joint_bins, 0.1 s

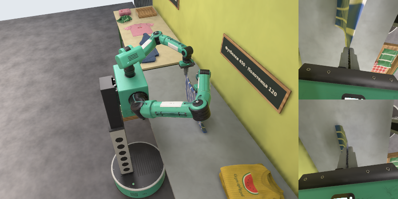R joints 116 40 -107 109 -70 85 -25, 533 -165 1217, -2 0 -100, -100 0 2, 3. L joints 106 39 -94 108 104 -92 -21, 534 150 1219, -1 -1 -100, -100 -1 1, 3. Torso joints 760. Base. Camera -40 -1236 2297, 13 73 -68, 97 -23 -6

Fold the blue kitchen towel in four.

127 129 127 134 127 127 132 0 126 130 127 135 126 130 133 0 128 128 128 128
